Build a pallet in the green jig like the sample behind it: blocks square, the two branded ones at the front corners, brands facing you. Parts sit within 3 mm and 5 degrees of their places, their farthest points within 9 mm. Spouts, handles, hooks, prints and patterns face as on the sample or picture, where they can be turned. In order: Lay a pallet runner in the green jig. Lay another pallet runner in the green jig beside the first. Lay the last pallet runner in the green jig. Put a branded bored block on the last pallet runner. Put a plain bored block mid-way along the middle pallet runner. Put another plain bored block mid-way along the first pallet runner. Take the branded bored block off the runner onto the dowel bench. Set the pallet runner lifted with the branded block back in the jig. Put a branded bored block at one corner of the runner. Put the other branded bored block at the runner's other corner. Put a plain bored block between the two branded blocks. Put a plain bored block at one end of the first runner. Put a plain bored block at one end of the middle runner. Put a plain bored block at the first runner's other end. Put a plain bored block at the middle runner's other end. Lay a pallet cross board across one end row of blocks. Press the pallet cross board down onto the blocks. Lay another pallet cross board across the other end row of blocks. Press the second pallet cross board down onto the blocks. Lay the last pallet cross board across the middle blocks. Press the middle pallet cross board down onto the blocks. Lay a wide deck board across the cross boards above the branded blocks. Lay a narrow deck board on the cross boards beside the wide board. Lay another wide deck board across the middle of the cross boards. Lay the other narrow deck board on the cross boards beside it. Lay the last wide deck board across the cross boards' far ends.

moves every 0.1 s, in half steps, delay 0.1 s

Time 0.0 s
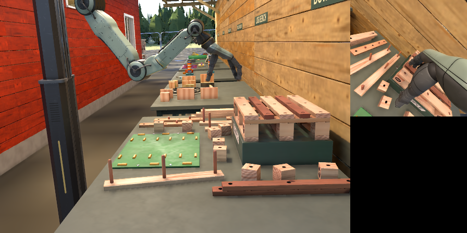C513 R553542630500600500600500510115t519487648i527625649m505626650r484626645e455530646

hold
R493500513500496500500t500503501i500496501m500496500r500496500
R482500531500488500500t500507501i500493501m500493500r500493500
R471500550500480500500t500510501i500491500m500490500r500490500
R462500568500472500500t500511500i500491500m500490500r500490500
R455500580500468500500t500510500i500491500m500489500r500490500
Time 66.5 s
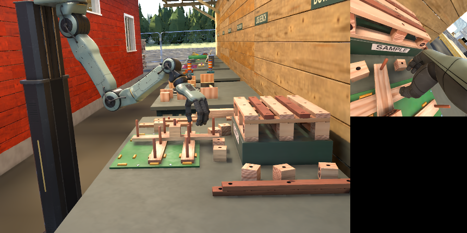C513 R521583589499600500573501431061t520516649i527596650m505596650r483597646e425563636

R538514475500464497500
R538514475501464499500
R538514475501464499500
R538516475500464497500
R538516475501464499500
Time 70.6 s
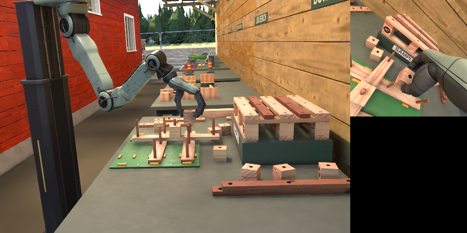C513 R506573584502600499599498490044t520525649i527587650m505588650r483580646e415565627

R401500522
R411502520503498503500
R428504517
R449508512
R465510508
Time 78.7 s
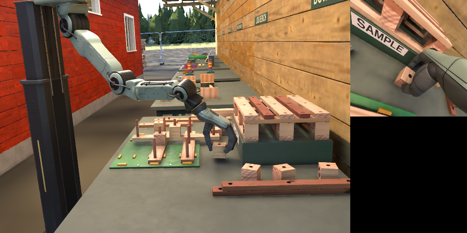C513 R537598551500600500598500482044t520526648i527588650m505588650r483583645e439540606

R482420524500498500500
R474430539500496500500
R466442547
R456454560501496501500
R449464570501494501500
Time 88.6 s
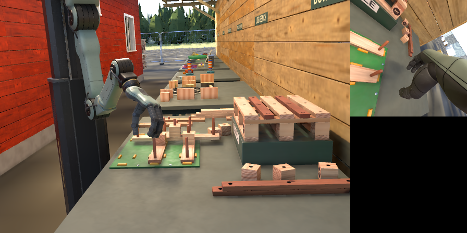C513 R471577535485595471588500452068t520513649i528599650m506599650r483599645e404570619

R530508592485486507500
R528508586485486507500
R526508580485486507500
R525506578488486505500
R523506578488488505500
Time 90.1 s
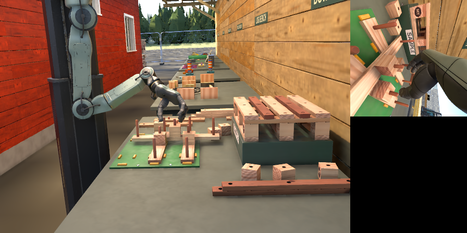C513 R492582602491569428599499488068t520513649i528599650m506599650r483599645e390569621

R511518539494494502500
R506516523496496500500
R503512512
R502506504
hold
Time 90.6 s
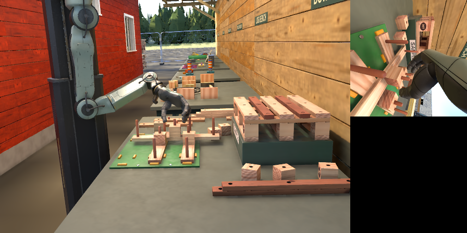C513 R495586610494564424600500492068t520513649i528599650m506599650r483599645e392569621

hold
R500502500
R500514500500500502500
R500526500
R500534500
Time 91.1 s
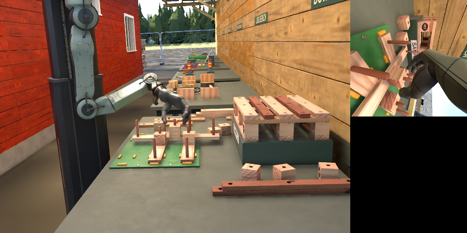C513 R495589610494564424600501492068t520513649i528599650m506599650r483599645e391569621

R500538500
R500532502
R498522500t500503500i500498500m500498500r501498500
R498512500t500506500i500495500m500494500r501495500
R500506500t500509500i500492500m500491500r500491500
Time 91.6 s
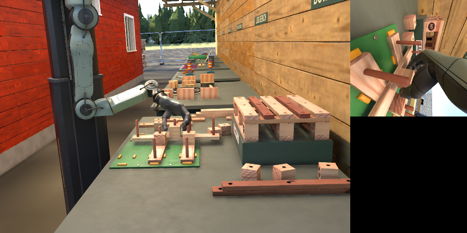C513 R495596610494564424600501492063t520515649i528597650m506597650r484597645e390569620

Rt500511500i500490500m500490500r500490500
Rt500511500i500489500m500490500r500489500
Rt500510500i500489500m500497500r500489500
Rt500504499i499497499m500498499r500497500
Rt501519496i499491498m500495498r500501500
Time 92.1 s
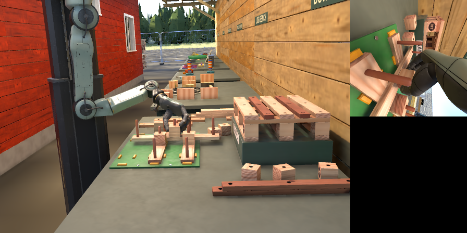C513 R495596610494564424600501492046t520523649i527588650m506589650r484583645e390569620

Rt503532491i499484495m500490496
R500496500t503534490i500481495m500489496
R500478500502500500500t503535489i500478494m500486496r500499500
R500454500506500498500t502534490r500496500
R502430498508500499500
R500414496512500499500
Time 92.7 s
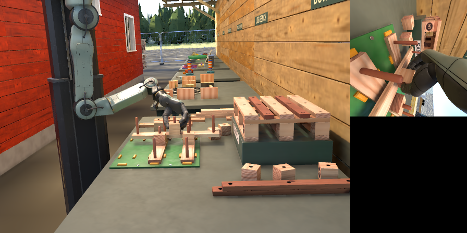C513 R495590610494567426600500492044t520525649i528588650m505588650r484583645e391569621

R499406486518500499500r501495499
R500408472524500500500
R499436462528502498500
R497464456528502498500
R495482452526500498500
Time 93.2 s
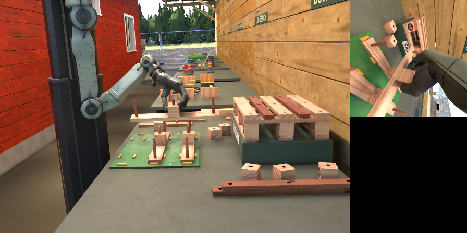C513 R495569604495582443600501493044t521525649i528588650m505588650r484582645e399570624

R495490452526500498500
R495496452526502498500
R497500452524502498500
R497500452524500498500
R495500452526500498500
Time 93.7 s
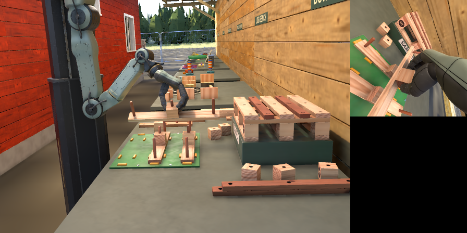C513 R494568591497594466600501493044t521525649i528588650m505588650r484582645e404570623

R495500452526502498500t500535489i499478495
R496500450526502498500
R496500446530500496500
R496500442532500496500
R496500438532500498500
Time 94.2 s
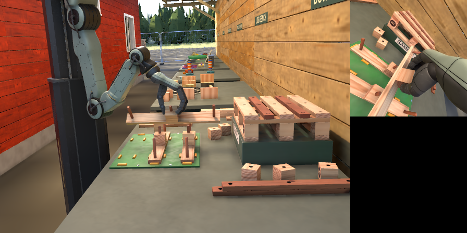C513 R493569578500600493600500493044t521525649i527588650m505588650r484582645e411569615

R494502437534500498500
R495504435534502498500
R495504435534502498500
R494504437534500496500
R494506437534500496500
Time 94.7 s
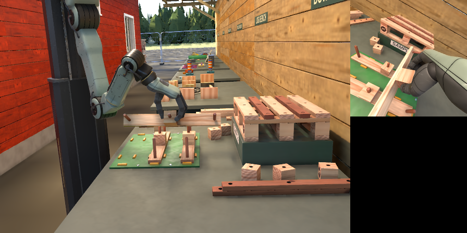C513 R491570562501596527600500493044t520525649i527587650m505588650r484582645e418565598

R495506435534502498500
R494506437534502498500
R496508446530500496500t499535489
R497512456524500498500
R498516470518502499500
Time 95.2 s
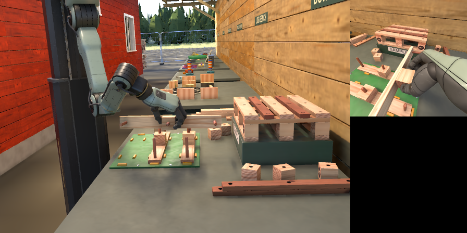C513 R490572546504583556600500493044t519525649i527587650m505588650r484582646e421558582

R497518480512502499500
R499516488506500498500
R498514494504500500500
R500510498
R500506500500500500500
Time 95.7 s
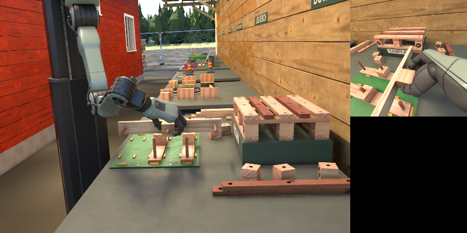C513 R490576542505577564600500493044t518524648i527587650m505588650r484583646e421557579

hold
hold
hold
R500516500502500500500
R502536498504500500500t502535490i500480495
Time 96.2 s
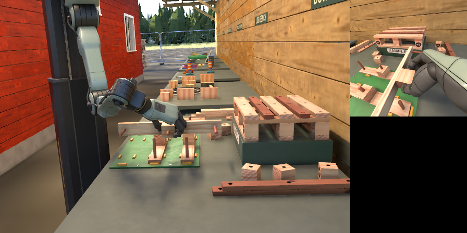C513 R490578542505577564600500493044t518524648i527587650m505588650r484583646e421557580

R502550498
R500558498502500498500
R498560498502500498500
R498554496502500500500
R500542494
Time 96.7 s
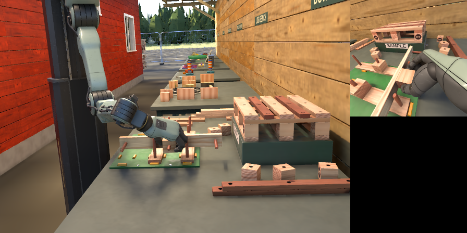C513 R490594542505574567600500493044t519524649i528587650m505588650r484583646e420557580

R500530494
R499518492
R499508492
R499504490
R499500490t503536490
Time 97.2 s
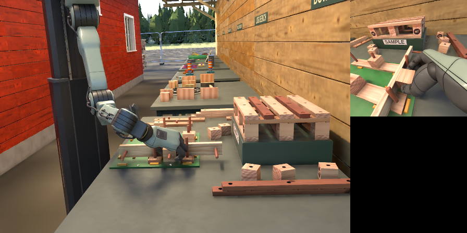C513 R490599540505575566600500493044t519524649i528587650m505588650r484583646e421556578

R499498490
R499500488
R499500486
R499498482
R498498478
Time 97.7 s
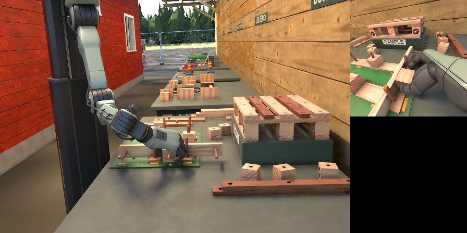C513 R490599538505574567600500493044t522524649i528587650m505587650r484581645e421555576

R496500474t499536489i499479495m501488497r500496499
R498500476
R497500480
R497498484
R499498488
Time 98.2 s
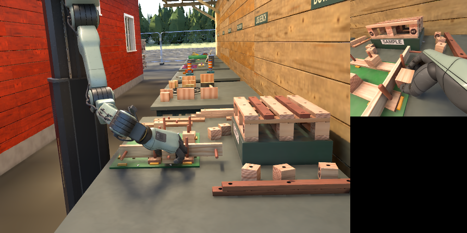C513 R489599534505574567600500493044t522525649i528587650m506587651r484582645e422553573

hold
Rt498535489
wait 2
R499500486
R498500478
R496498472t497535489
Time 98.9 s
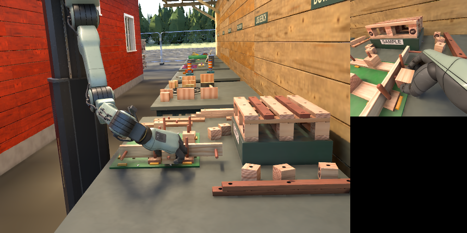C513 R489599533505575566600500493044t522525649i528587650m506587651r484582645e422552571

R496498470
R496498466
R497498464
R496498466
R496498468
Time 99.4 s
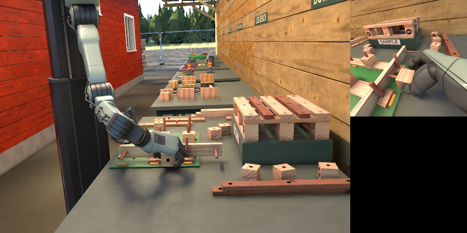C513 R488599526505574567600500493044t521525649i528588650m506588651r484582646e423547564

R496498468
R498498472
R498498476
R498498478
R498496478
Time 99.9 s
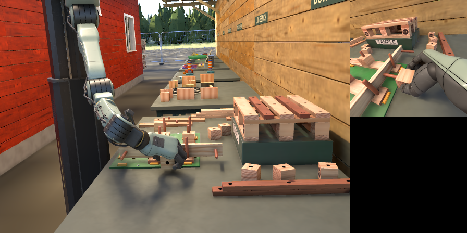C513 R488599521505574567600500493044t521525649i528587650m506588651r484582646e425542559

R498498478t497535489r501495498
R498498478
R497498480
R499498484
R499498488
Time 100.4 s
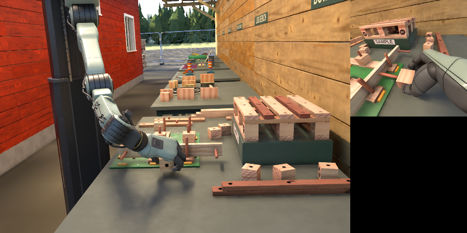C513 R488599515505574567600500493044t517524648i528586650m506588651r484583645e426536553

R501500492
hold
Rt502535490m500487496r501494498
R500500500
hold
hold
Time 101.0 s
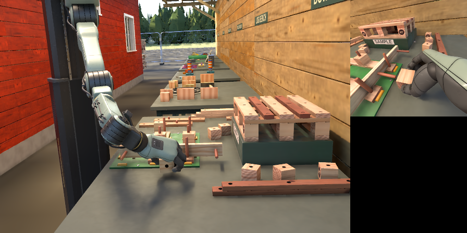C513 R488599514505575566600500493044t518524648i528586650m506588651r484583645e426535552

R498492500496504500500
R494486500492508501500t503535490r500495499
R492488499488512501500
R492492499484516501500
R492496501482520503500
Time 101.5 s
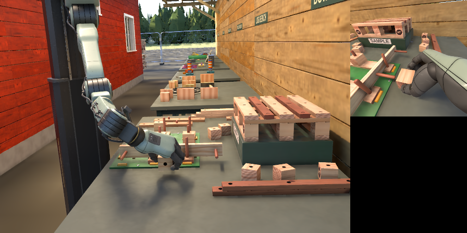C513 R486597514510581558599500484044t518524648i528587650m506588651r484583645e421545562

R490498499480522505500
R488500499477524506500
R488500499477526508500
R490500499475526508500
R490500499475524510500t503536490
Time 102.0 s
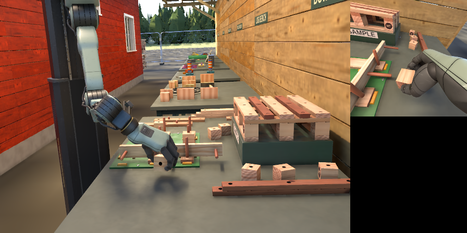C513 R484597512516592535592500460044t518524648i528587650m506588651r484583645e416558580

R490500499477524510500
R490500497477526512500
R492502497477526514500
R492500497479526515500
R492502499479526517500
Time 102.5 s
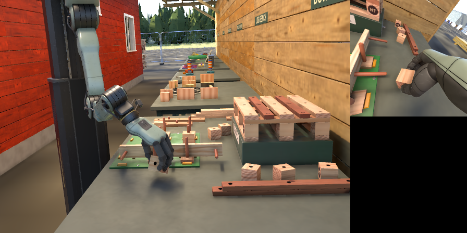C513 R481598511509599511579500439044t519524649i528587650m506588651r484583645e413564594

R492502497479526519500
R494502498481526519500t504536490m500487496
R494502498483526519500
R494504498482526521500
R494502496484526521500
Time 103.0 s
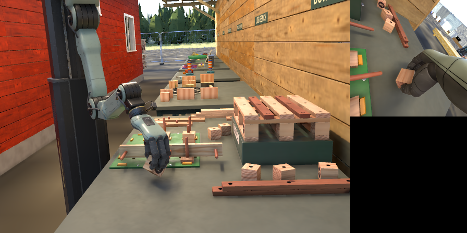C513 R478598509491599493560499420044t520524649i528587650m505587651r484582645e414566602

R494502496484524523500
R494504496486524523500
R496504496488526523500
R496504494488526525500
R494504494490526525500
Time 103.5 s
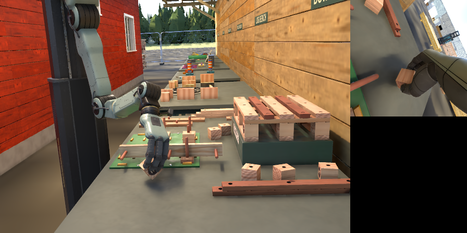C513 R475599507467593486539499408044t520524649i528587650m505587651r484582645e421565602

R494504494490526525500
R495504492492526526500
R495504492494526526500
R495504492496526528500
R495506492498526528500
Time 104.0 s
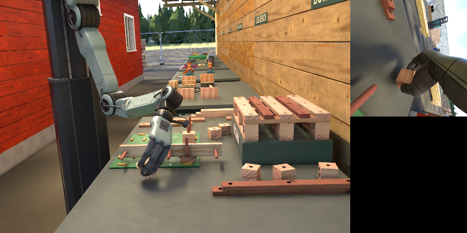C513 R472600505442581491514499401044t520524649i528587650m505587651r484582645e433560596

R495508490498524526500
R497510492498522522500
R496512494501518518500
R496518496501512512500
R496524498499508508500
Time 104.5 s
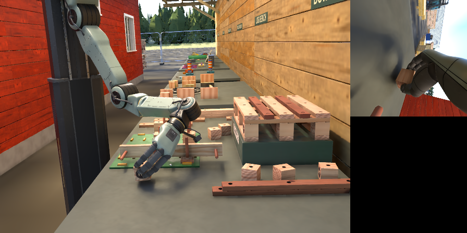C513 R470603504427568504495500400044t520524649i528587650m505587651r484582645e445551587

R498522500500504504500
R500516500
R502508500500500500500
R500504500
hold
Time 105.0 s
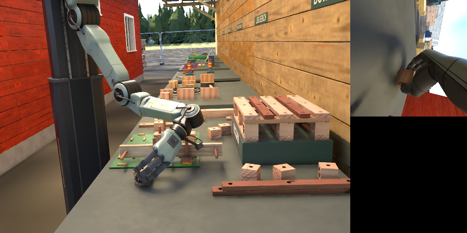C513 R470606504425566505492499400044t520524649i528587650m505587651r484582645e447549585

hold
Rt502528493i499484496m500491497r501497499
R500502500t500510499i500495499m500497499r500499500
Rt500499500i500501500m500501500r500501500
R498500500
R498496500i500501500m500501500r500502500
R500488500t500500499m500501500
R500472500t500498500i500503500m500503500r500504500
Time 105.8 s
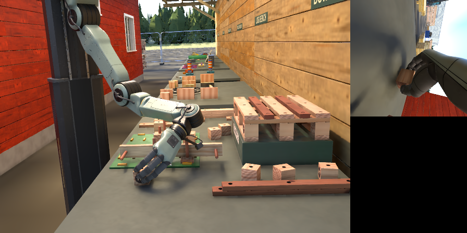C513 R470605504425566505492499400049t520522649i528589650m505589651r484584645e447549585

R498458504500500498500t500494500i500506500m500506500r500509500
R491448511500500494500t500493500i500508499m500507499r500512500
R482442521501500492500t500493500i500508499m500508499r500512500
R476448528499500488500t500507500i499493500m500493499r500495500
R469464536499502484500t500511500i499488500m500488500
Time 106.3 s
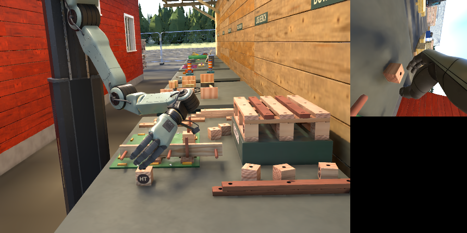C513 R467592508430572504493499400062t519516649i528596650m505596650r484596645e440555591

R465476542499502482500t500513500i500488500m500488500r500489500
R463482546499500480500t500507499i500498499m500499499r500497500
R460486553500500476500t500498500i500499500m500499500
R462490561498500472500t500499500i500498500m500498500r500498500
R469490564498502470500t500501500i500499500m500500501
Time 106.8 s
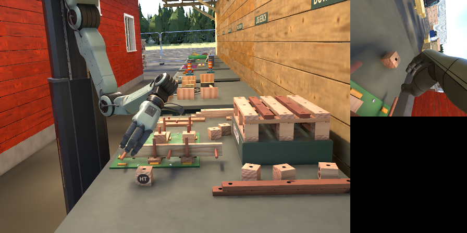C513 R458587522449586503493499400041t519525648i527585650m505586650r484586645e424565604

R479492565500502468500t501517497i500492499m500496499
R496494564500500468500t500501500i500499500m500499500
R510494563498500468500t500500501
R524494564498502468500t500494502
R532496560500502468500
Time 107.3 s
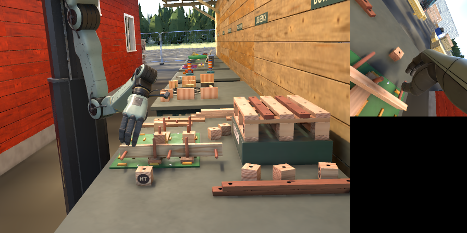C513 R459585540479598501493499400035t519530649i527583650m505584650r484584645e409569617

R532498552500500472500t500499500
R527504542500500476500
R520510529501500482500
R515514519501500488500
R509512511
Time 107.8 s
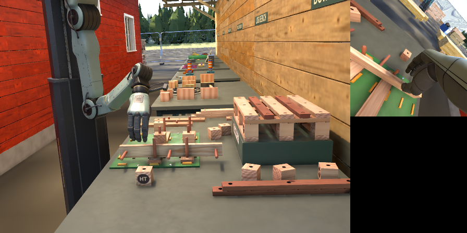C513 R466587550499600500493500400036t520529649i527583650m505584650r484584645e401570623

R504510506500500498500
hold
hold
hold
R502512500
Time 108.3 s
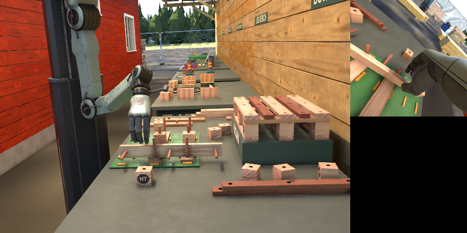C513 R467588551500600500493500400036t520529649i527583650m505584650r484584645e400570624

R502526500500502498500t500502500m500498500r500499500
R500532500t500505500i500496500m500495500r500496500
R498534500t500505500r500496500
R500526500t500505500i500496500m500495500r500496500
R500516500t500504500i500496500m500495500r500496500
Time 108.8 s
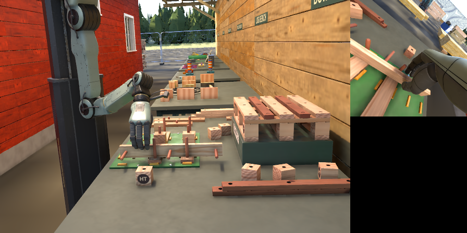C513 R467596551500600500492500400026t520534649i527579650m505579650r484580645e398570626

Rt500504500i500496500m500495500r500496500
R500502500t500504500i500496500m500495500r500496500
Rt500504500i500496500m500495500r500496500
Rt499504500i500496500m500499500r500496500
Rt499502500i500496500m500501500r500496500
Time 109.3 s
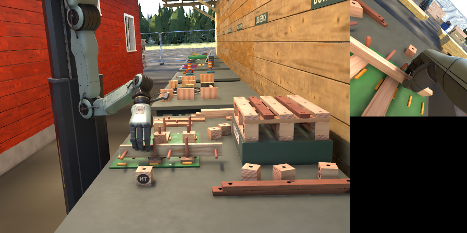C513 R467597551501600500492500400015t520539649i527573650m505572650r484573645e397570626

Rt500499500i500496501r500496500
Rt501507498i500497499m500497499r500495500
R500500502498500500500t502521493i500491496m500493497r500498499
R499500508492500501500t503533487i499485493m500490496r500496499
R501500514484500503500t504535485i499483493m500491496r501495498
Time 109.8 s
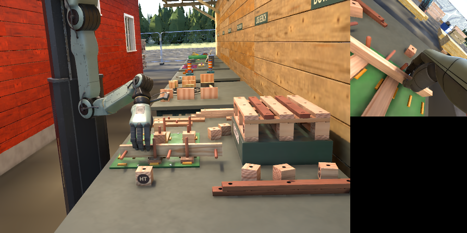C513 R467597552500600498492498400011t520542648i527571649m505571649r484571645e396570626

R501500516480500501500i499482493r501495498
R501500518478500500500m501490496r501495498
R501502516478500500500
R503504516480500501500
R501506516482502501500
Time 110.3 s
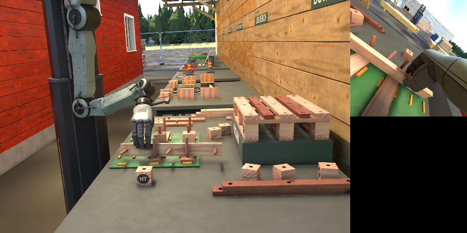C513 R467597556499597477493477403010t520543648i526572650m505571649r484570645e388569629

R501508516482502501500
R501510516480500503500
R501512516480500503500
R501514516482500501500
R501516516484500501500t502525490i500485494m500493497r500497499
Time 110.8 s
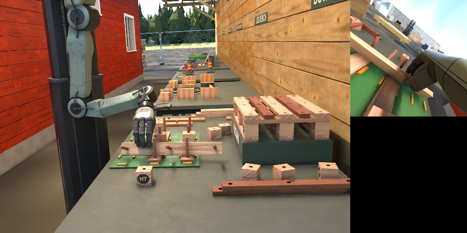C513 R467598559497591458493458410010t520542648i526572650m505571649r484569645e383568628

R501514510492500501500t500509497i500495498m500498499r500499500
Rt499500500i500501500m500501500r500501500
Rt500499500r500502500
Ri500501500m500501500
Rt500500499m500501500r500502500
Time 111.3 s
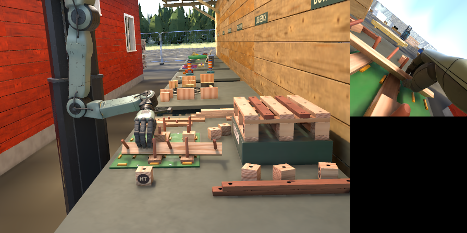C513 R468599560497589454493454412015t520539649i526574650m505572649r484571645e382568627

Rt500499499i500503500m500503500r500503500
Rt500493499i500507500m500507500r500508500
Rt499489500i500510500m500510500r500511501
Rt499486501i500511501m500511501r500512501
Rt499485500i501510500m500511500r500511500
